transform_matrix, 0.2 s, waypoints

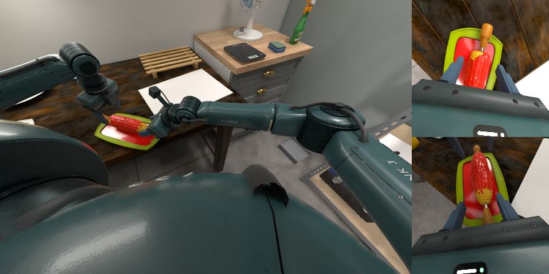R 341 323 68, -3 82 -57, 100 2 -1, 64. L 346 484 77, 3 25 -97, 100 2 4, 68. Camera 99 23 440, 56 19 -80, 32 -95 0
right matrix: -0.007 1.000 -0.025 0.341 0.569 0.024 0.822 0.323 0.823 -0.009 -0.569 0.068; gripper: 0.064
left matrix: -0.029 0.999 0.030 0.346 0.969 0.021 0.246 0.484 0.245 0.036 -0.969 0.077; gripper: 0.068

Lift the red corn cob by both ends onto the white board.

right matrix: -0.013 1.000 -0.028 0.343 0.575 0.031 0.818 0.334 0.818 -0.006 -0.575 0.058; gripper: 0.058
left matrix: -0.030 0.999 0.030 0.344 0.969 0.021 0.245 0.489 0.244 0.036 -0.969 0.062; gripper: 0.063
